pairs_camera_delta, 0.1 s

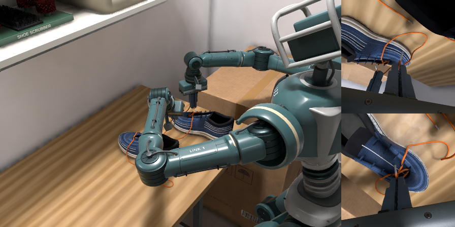R 97 -37 1430, 4 82 58, -91 27 -31, 2. L 15 12 1313, 24 33 91, -96 -4 27, 3. Base. Camera 919, -3 -82 -57

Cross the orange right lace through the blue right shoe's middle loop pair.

R: position x=+0 y=+2 z=+0 rotation rx=-0.3 ry=-0.2 rz=-0.2 grip=-2 | L: grip=-3 | base forward=+0 left=+0 turn_left=+0.0
